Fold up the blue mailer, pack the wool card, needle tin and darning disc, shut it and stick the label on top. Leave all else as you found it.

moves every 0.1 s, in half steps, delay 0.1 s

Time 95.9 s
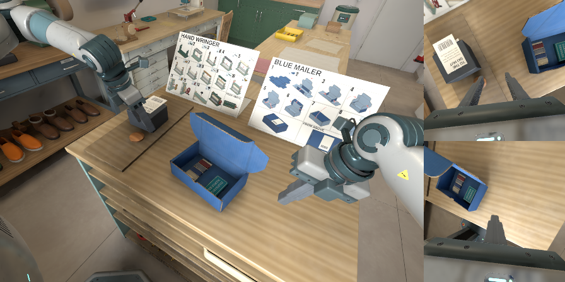C543 R551606313476595520591529470000e570550215 L450613388521596518566500425062e362543412

L425576542e408544483
L440578533500502500500e432544483
Re500494506 L462552521500502500500
L479530510
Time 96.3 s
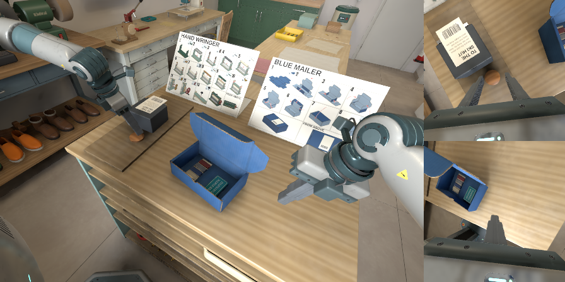C543 R551606314476595520591529470000e570551215 L438625396522596517563499422062e344550409

hold
hold
L500498498
hold
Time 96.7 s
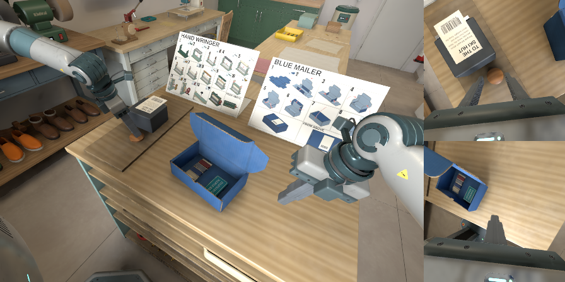C543 R551606313476595520591529470000e570550215 L436628396522596517562500422062e341551409

L500508498500500500518
L500530496
L500546496502498502500
L498548496
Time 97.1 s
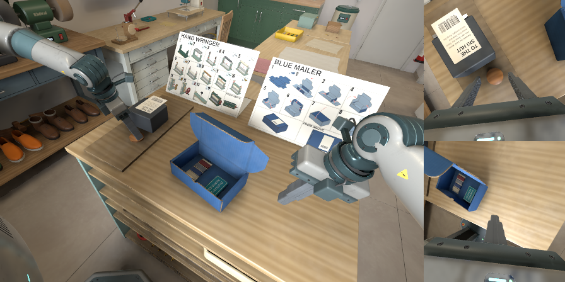C543 R551606313476595520591529470000e570550215 L437630396522596517563500422080e341552409

L498536498
L498520498500500500500
hold
hold
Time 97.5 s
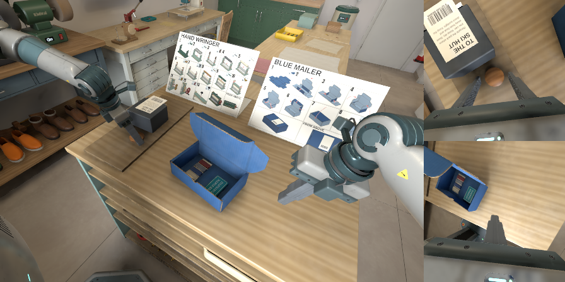C543 R551606313476595520591529470000e570550215 L437636396521596518563501422080e343555409

hold
L498498498500500500472
hold
hold
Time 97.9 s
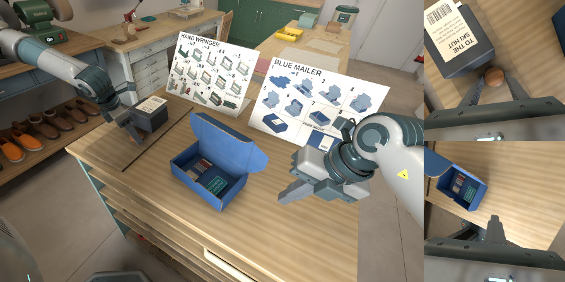C543 R551606313476595520591529470000e570550215 L436636396521596518563501422055e343555409

hold
L500494498
L500468498
L504438496
L519410486
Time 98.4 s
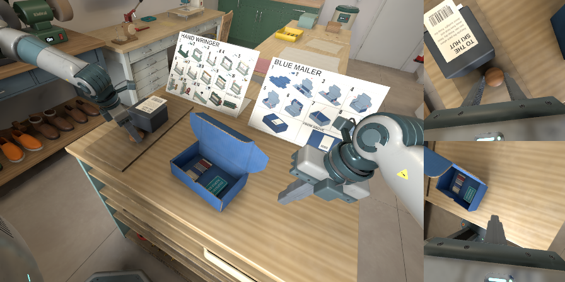C543 R551606313476595520591529470000e570550215 L437634396521596518563500422055e343555409

L536398477500498498500
L557400463
L575412454502494498500
L592438445504488498500e636452516
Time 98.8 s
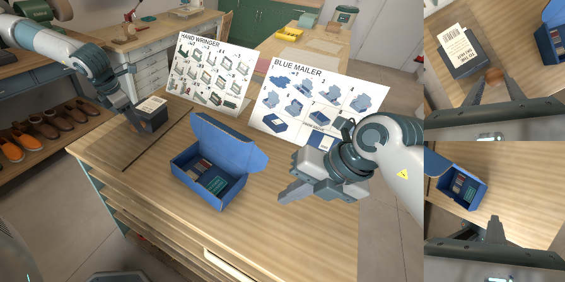C543 R551606313477595520591529470000e570550215 L443618392522596518564500423055e348548410

L604464438504482498500
L611488429504478496500
L614500423504480496500
L612508417504486496500
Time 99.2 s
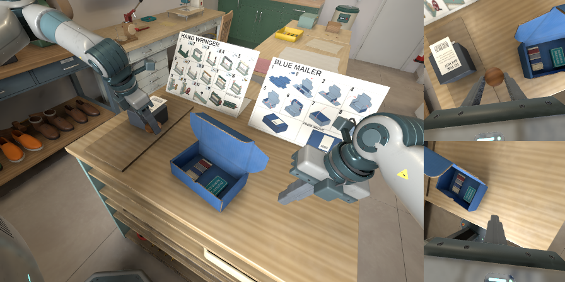C543 R551606313476595520591529470000e570550215 L461612382521595522571501430055e372541413

L607510411502492496500e664500473
L605510408e656498464
L603512404500498498500
L603512402
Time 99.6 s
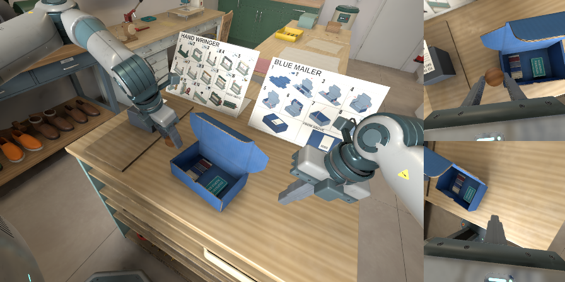C543 R551606313476595520591529470000e570550215 L479614368521595524575501434055e400540409

L603512402
L603512404
L601510406500500498500
L592510413
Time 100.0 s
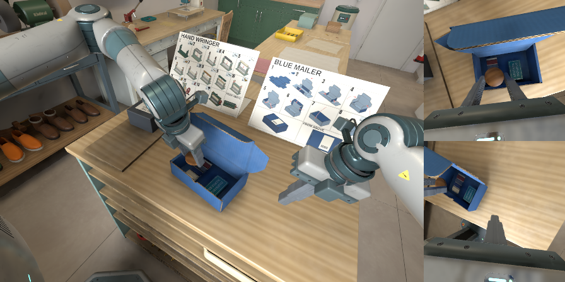C543 R551606313476595520591529470000e570550215 L497617351520595525575501434055e425541399

L578508424
L550504448
L524500474
L505498492500500498500
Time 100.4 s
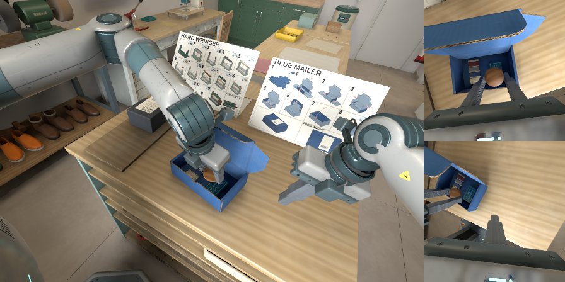C543 R551606313476595520591529470000e570550215 L510618340520595525575501434055e441543388

hold
hold
L498498500
hold
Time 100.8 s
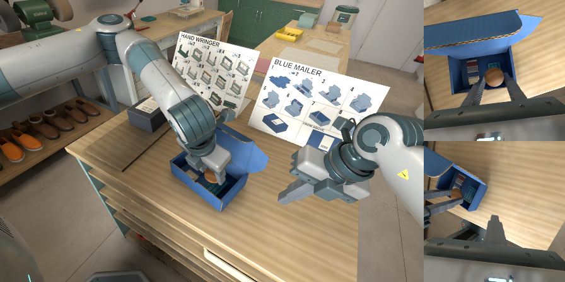C543 R551606313476595520591529470000e570550215 L510618339521595525575501434055e442543388

hold
L496498502
hold
hold
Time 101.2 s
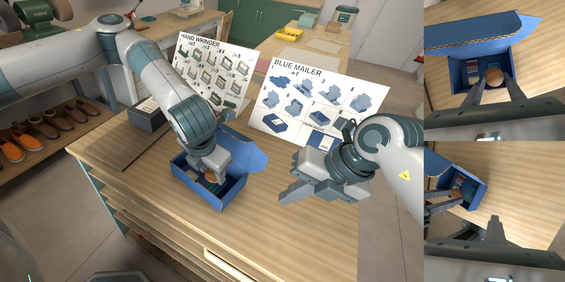C543 R551606313476595520591529470000e570550215 L510618339521595525575500434055e442543388

hold
L503526508
L509554515500498498500
L509578517
L507582513500500498500
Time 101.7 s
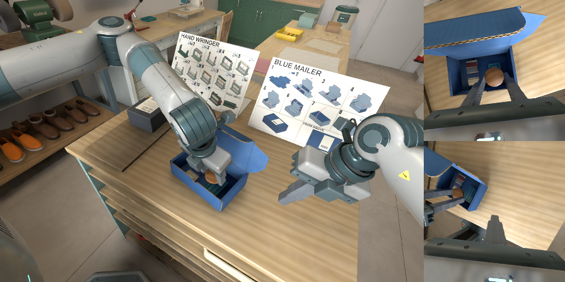C543 R551606313476595520591529470000e570550215 L511622341521595525576500435055e442546388

L502568506
L500550502
L498528498
hold
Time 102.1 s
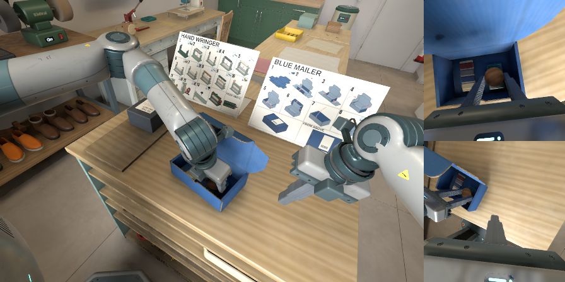C543 R551606313476595520591529470000e570550215 L512634342521595525576500435055e443554388

hold
hold
R498498500500500498540 L496498500500500500513
R498498500500500498540
